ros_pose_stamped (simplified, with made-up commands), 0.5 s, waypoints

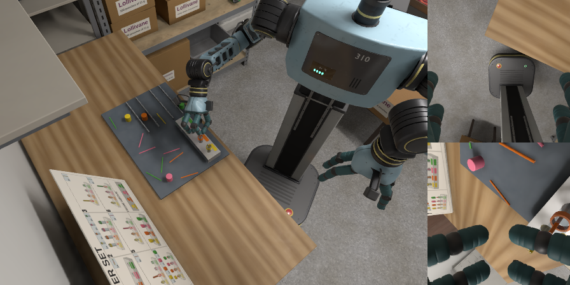R 357 -324 117, 65 31 -70, -75 7 -66, 15, tips 19 -15 109, 19 16 109, -19 16 109, -19 -16 109. L 434 127 370, 0 0 -100, 0 -100 0, 112, tips 19 66 131, 19 -66 131, -19 -66 131, -19 66 131. Base. Camera 830 -38 965, -48 -22 -85, -48 88 4
right_pose: {position: {x: 0.3571, y: -0.3241, z: 0.1170}, orientation: {x: -0.667, y: 0.636, z: -0.139, w: 0.363}}
right_gripper: {position: 0.0150}
right_thumb: {thumb_x: 0.0186, thumb_y: -0.0154, thumb_z: 0.1085}
right_index: {index_x: 0.0186, index_y: 0.0158, index_z: 0.1090}
right_middle: {middle_x: -0.0186, middle_y: 0.0156, middle_z: 0.1089}
right_ring: {ring_x: -0.0186, ring_y: -0.0156, ring_z: 0.1088}
left_pose: {position: {x: 0.4338, y: 0.1267, z: 0.3704}, orientation: {x: 1.000, y: 0.000, z: -0.001, w: 0.000}}
left_gripper: {position: 0.1117}
left_thumb: {thumb_x: 0.0186, thumb_y: 0.0661, thumb_z: 0.1310}
left_index: {index_x: 0.0186, index_y: -0.0661, index_z: 0.1310}
left_middle: {middle_x: -0.0186, middle_y: -0.0661, middle_z: 0.1310}
left_ring: {ring_x: -0.0186, ring_y: 0.0662, ring_z: 0.1310}
base: {forward: 0.0000, left: 0.0000, turn_left: 0.000}

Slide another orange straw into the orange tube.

right_pose: {position: {x: 0.3652, y: -0.3436, z: 0.0876}, orientation: {x: -0.911, y: 0.382, z: -0.103, w: 0.117}}
right_index: {index_x: 0.0186, index_y: 0.0159, index_z: 0.1089}
right_middle: {middle_x: -0.0186, middle_y: 0.0152, middle_z: 0.1082}
right_ring: {ring_x: -0.0186, ring_y: -0.0152, ring_z: 0.1081}
left_pose: {position: {x: 0.4339, y: 0.1262, z: 0.3704}, orientation: {x: 1.000, y: 0.000, z: -0.001, w: 0.000}}
